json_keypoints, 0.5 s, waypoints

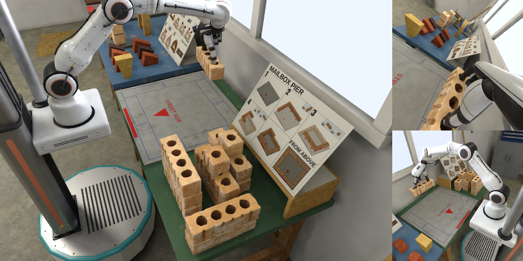R 746 101 266, 8 -3 -100, 12 99 -2, 81, tips 23 -3 177, 22 134 178, 9 64 90, -14 60 80, -31 59 72. Base. Camera 167 -1084 961, 29 68 -67, 92 -40 -1
{"arm": {"points": [736.8, 104.0, 385.4, 740.3, 50.6, 266.7, 752.6, 151.1, 265.0], "thumb": [22.9, -3.4, 176.5], "index": [22.3, 134.3, 178.3], "middle": [8.8, 63.9, 90.0], "ring": [-13.9, 60.5, 80.0], "little": [-31.2, 59.1, 72.4]}, "base": [0.0, 0.0, 0.000]}

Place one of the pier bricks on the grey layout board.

{"arm": {"points": [756.6, 156.4, 285.6, 767.5, 112.7, 166.2, 768.5, 199.6, 166.1], "thumb": [22.7, 26.3, 177.5], "index": [22.9, 105.5, 179.2], "ring": [-14.1, 60.8, 79.9], "little": [-30.6, 58.9, 72.9]}, "base": [0.1, 0.0, 0.000]}
